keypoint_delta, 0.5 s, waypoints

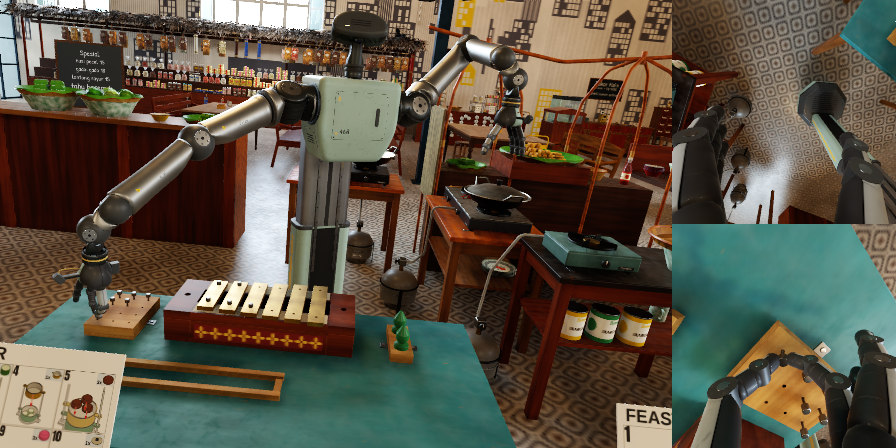R -575 656 1118, -7 100 6, -71 -9 70, 6, tips 0 -13 143, 23 84 142, 0 10 145, -23 86 142. L 590 212 1628, 0 100 0, -91 0 -42, 126, tips 0 76 145, 23 -74 147, 0 -74 147, -23 -74 147. Base. Camera 1517, 3 31 95, 100 -9 0

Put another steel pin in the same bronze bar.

R502478500495500504503501497t500527485i500494502m500462473r500503498 L500500500 B500500500
